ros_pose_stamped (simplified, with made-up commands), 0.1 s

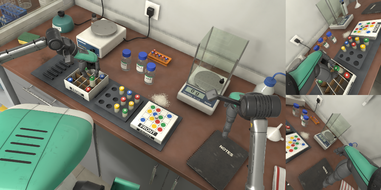R 434 -433 1138, 0 -1 -100, 100 0 0, 96, tips 15 -12 123, 21 106 124, 4 106 125, -13 107 122, -28 104 102. L 565 92 1004, -5 -7 -100, -72 70 -1, 6, tips 15 -33 124, 16 -61 125, 7 -45 63, -10 -43 56, -22 -42 51. Base. Camera -67 -270 1724, 64 14 -76, 30 -95 8
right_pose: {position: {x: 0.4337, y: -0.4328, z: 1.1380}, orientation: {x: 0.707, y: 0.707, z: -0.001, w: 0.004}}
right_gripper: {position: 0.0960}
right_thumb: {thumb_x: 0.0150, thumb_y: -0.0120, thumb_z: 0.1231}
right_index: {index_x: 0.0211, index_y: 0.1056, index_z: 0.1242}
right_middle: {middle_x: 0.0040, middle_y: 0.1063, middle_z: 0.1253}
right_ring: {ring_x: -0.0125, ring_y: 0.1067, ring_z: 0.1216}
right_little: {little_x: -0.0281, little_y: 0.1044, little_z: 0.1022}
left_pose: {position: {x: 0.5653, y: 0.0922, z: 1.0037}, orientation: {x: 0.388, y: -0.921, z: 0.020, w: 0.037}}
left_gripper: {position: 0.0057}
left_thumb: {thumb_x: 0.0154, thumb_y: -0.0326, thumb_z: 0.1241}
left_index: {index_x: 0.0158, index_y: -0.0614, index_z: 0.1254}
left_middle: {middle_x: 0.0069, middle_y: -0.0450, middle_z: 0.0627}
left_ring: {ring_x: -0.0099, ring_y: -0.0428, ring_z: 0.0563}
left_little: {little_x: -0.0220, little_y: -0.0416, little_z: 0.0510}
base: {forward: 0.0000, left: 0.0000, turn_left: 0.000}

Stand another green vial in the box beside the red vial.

right_pose: {position: {x: 0.4340, y: -0.4325, z: 1.1383}, orientation: {x: 0.707, y: 0.707, z: -0.002, w: 0.004}}
left_pose: {position: {x: 0.5657, y: 0.0935, z: 0.9825}, orientation: {x: 0.387, y: -0.921, z: 0.030, w: 0.042}}
left_gripper: {position: 0.0000}
left_thumb: {thumb_x: 0.0164, thumb_y: -0.0430, thumb_z: 0.1211}
left_index: {index_x: 0.0170, index_y: -0.0510, index_z: 0.1223}
left_middle: {middle_x: 0.0069, middle_y: -0.0450, middle_z: 0.0626}
left_ring: {ring_x: -0.0102, ring_y: -0.0422, ring_z: 0.0567}
left_little: {little_x: -0.0216, little_y: -0.0416, little_z: 0.0512}
base: {forward: 0.0000, left: 0.0001, turn_left: 0.000}
